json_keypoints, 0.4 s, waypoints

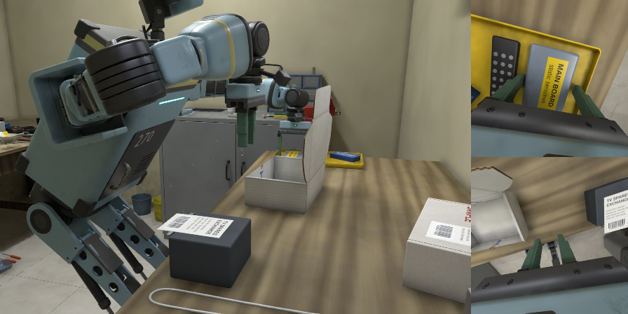R 438 -207 191, 0 -2 -100, -14 -99 2, 32. L 483 408 22, 0 -18 -98, -100 2 0, 97. Base. Camera 617 -1002 353, -24 94 -24, 97 25 0
{"right": {"points": [438.5, -204.6, 311.2, 441.8, -181.0, 190.8, 434.4, -232.1, 191.6]}, "left": {"points": [483.6, 429.5, 139.9, 425.0, 409.1, 21.7, 542.0, 406.4, 22.0]}, "base": [0.0, 0.0, 0.000]}

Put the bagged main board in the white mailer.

{"right": {"points": [437.0, -203.7, 311.0, 441.8, -181.1, 190.5, 434.3, -232.1, 191.6]}, "left": {"points": [483.7, 428.9, 140.5, 431.1, 408.6, 22.3, 535.8, 406.6, 22.4]}, "base": [0.1, 0.5, 0.000]}
